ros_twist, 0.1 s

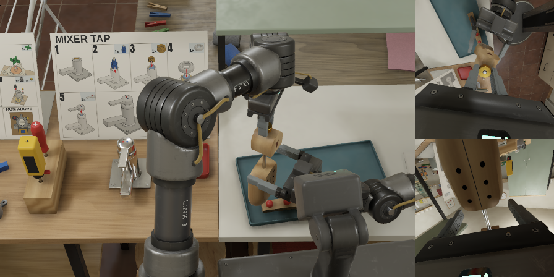R 472 35 221, 58 81 -1, -81 58 0, 100. L 473 35 351, 0 0 -100, -88 47 0, 26. Base. Camera -462 226 1409, 65 -5 -76, -10 -99 -3

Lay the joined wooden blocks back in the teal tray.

right_twist: {linear: {x: 0.000, y: 0.000, z: 0.000}, angular: {x: 0.00, y: 0.00, z: 0.00}}
right_gripper: {position: 0.100}
left_twist: {linear: {x: 0.000, y: 0.000, z: 0.000}, angular: {x: 0.00, y: 0.00, z: 0.00}}
left_gripper: {position: 0.000}
cmd_vel: {linear: {x: 0.000, y: 0.000}, angular: {z: 0.00}}
